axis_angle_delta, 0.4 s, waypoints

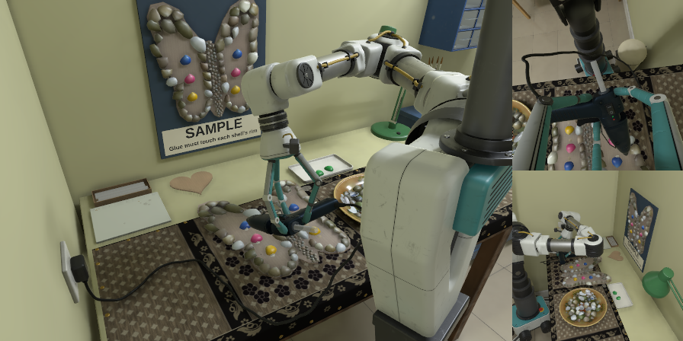R 304 -52 157, -40 6 -91, 75 60 -29, 61, tips 0 -20 198, 37 21 199, -43 22 199. Base. Camera -62 427 645, 61 -60 -52, -70 -72 0

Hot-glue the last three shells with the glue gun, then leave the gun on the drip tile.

position: -0.1 -0.6 0.1; rotation: 0.90 -0.34 -0.26 0.4; gripper: 4.6; thumb: -0.1 0.3 -0.1; index: -0.2 0.1 0.0; middle: 1.2 -0.8 -0.1
base: 0.7 0.9 0.2
